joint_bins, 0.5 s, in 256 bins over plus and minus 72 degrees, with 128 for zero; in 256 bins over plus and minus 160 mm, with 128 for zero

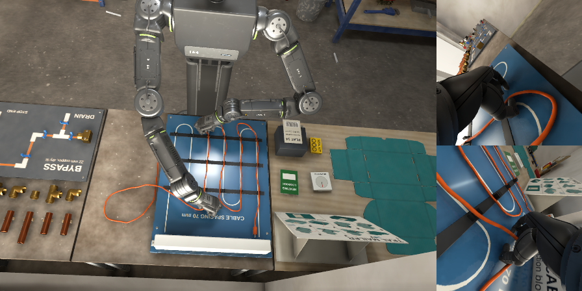R joints 65 2 -94 35 116 -39 -82, 617 35 18, 26 0 -97, 0 100 0, 11, tips 14 23 90, 15 56 90, 5 37 60, -8 34 54, -17 33 49. L joints 37 39 -89 124 36 -48 -5, 268 -3 17, 8 -1 -100, 0 100 -1, 10, tips 14 -23 90, 15 -56 91, 6 -37 60, -8 -34 54, -18 -33 49. Torso joints 781. Base. Camera 914 -16 1137, -46 6 -89, -3 100 9

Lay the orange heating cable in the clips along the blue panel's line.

129 133 127 136 126 130 132 22 128 134 126 129 121 126 128 128 128 128 128 126 128 128 126 129 128 128 129 128 127 128 31 128 123 125 129 133 126 127 128 128 128 127 126 128 128 127 128 128 128 128
